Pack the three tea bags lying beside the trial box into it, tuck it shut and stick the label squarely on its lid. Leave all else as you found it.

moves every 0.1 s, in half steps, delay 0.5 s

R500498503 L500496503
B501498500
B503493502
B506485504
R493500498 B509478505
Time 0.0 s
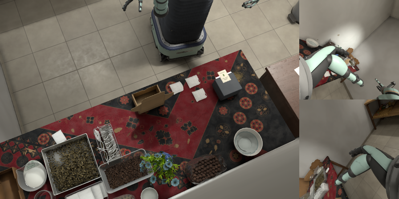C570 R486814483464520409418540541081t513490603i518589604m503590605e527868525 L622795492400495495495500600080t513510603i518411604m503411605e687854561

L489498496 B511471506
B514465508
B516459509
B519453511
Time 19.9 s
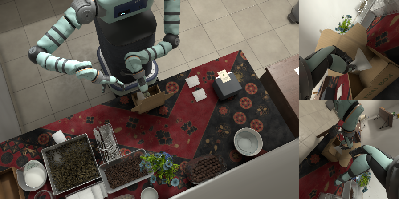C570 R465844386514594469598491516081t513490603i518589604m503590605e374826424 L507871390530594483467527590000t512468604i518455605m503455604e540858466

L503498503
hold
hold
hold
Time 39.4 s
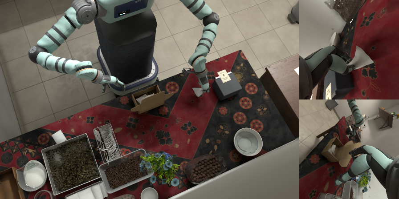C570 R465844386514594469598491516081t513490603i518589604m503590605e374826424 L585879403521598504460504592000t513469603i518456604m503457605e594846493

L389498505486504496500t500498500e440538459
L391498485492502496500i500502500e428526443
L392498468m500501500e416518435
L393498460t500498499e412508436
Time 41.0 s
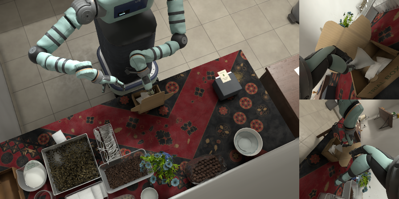C570 R465844386514594469598491516081t513490603i518589604m503590605e374826424 L512871393530594483467527590000t513469604i518456605m504457605e550854465

L503496503
hold
Lt501497499
hold
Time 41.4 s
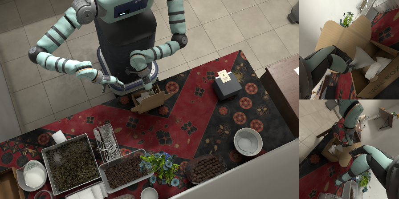C570 R465844386514594469598491516081t513490603i518589604m503590605e374826424 L512871393529594483467527591000t512469604i517456605m504457605e550854465

hold
hold
hold
hold
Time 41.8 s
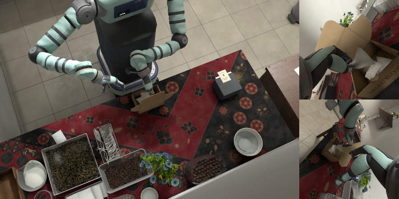C570 R465844386514594469598491516081t513490603i518589604m503590605e374826424 L512871393529594483467527591000t512469604i517456605m504457605e551854465

hold
hold
hold
hold
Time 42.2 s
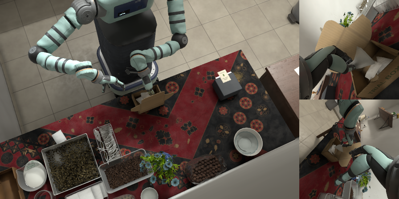C570 R465844386514594469598491516081t513490603i518589604m503590605e374826424 L512871393529594483467527591000t513469604i517456605m504457605e551854465

L503520497
L505544493
L506552492e510496499
L505548493e507496499
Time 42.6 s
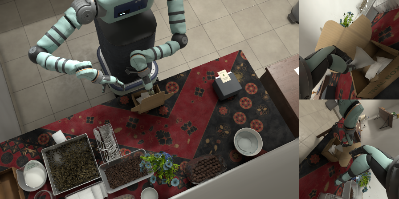C570 R465844386514594469598491516081t513490603i518589604m503590605e374826424 L512871393529594483467527591000t513469604i517456605m504457605e551854465

L505538496e503498500
L503528500
L503514500
hold
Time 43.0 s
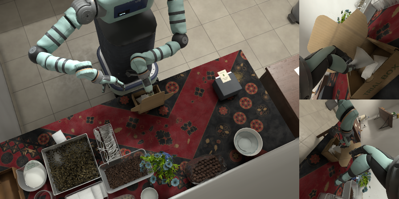C570 R465844386514594469598491516081t513490603i518589604m503590605e374826424 L513878392529594483467527591000t513469604i517456605m504458605e551855465

hold
L500496503
hold
hold
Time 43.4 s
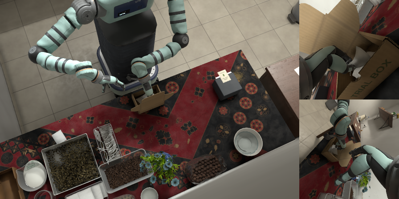C570 R465844386514594469598491516081t513490603i518589604m503590605e374826424 L514886390529594483467527590000t513469604i517456605m504458605e552855466

hold
hold
R503496500498496501500t500502501i500498501m500498500
R506498498497492503500t500507501i500493501m500492500 L501494504t500501500i500498501m499496501
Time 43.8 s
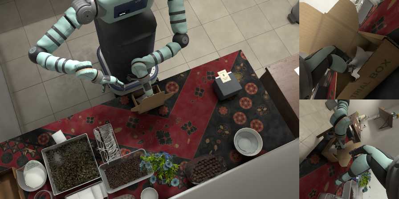C570 R465844386514594469598491516081t513490603i518589604m503590605e374826424 L514886390529594483467527590000t513469604i517456605m504458605e552855466

R510500497498488504500t500511501i500489501m500488500 Lt500509500i501489501m499487501
R512500495498486504500t500513500i500488500m500488500 L501492504t499514500i501483500m500483500
R513500494497484505500t500512500i500489500m500488500 L502486506t500513501i500485500m500485500
R515500493496482508500t500512500i500489500m500488500 L504476507t500508500m500491500
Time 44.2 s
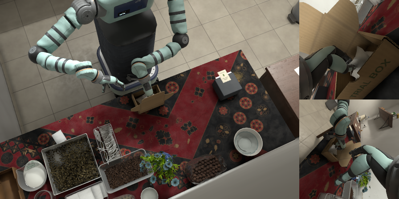C570 R465844386514594469598491517081t513490603i518589604m503590605e374826424 L514886390529594483467527591000t513469604i517456605m504458605e552855466

R516500491496478508500t500508500i500489500m500488500 L503458513t500504500
R516502491497478505500t500506500i500496500m500495500 L503440519500502500500e505496496
R515502490495478507500t500504500i500496500m500496500 L504426523505510503500e517490496
R517502489496478508500t500504500 L508420525512522508500e529484497
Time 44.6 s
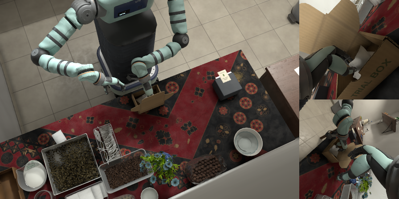C570 R467845384514594469596494526061t513503605i518576605m504577605e377827421 L514885391529594483467527591022t513478604i518444605m503444605e552855466

R518500490496478508500i500497500 L517440523520538512500
R519500492496478508500t501514498i500490498m500494499 L520464520526552515500
R518502490496478508500t500502500i500497500m500499500 L520472517528556518500
R516502491495478507500t500498500i500502500m500501500 L520472517528556518500
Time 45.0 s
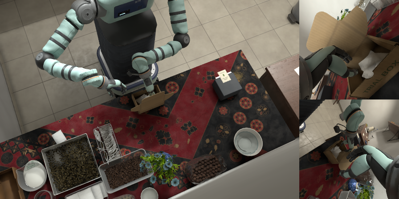C570 R470846382514594469591500542040t513512605i518565606m504565605e383827416 L514875394528594483469526591033t513484604i517438606m503438605e554855466

R516502491495478507500 L519472516527558516500
R515502490496478508500 L519474513524560516500
R515502490496478508500 L522476510516562513500
R518500490495478507500 L526476507508566509500e513488502
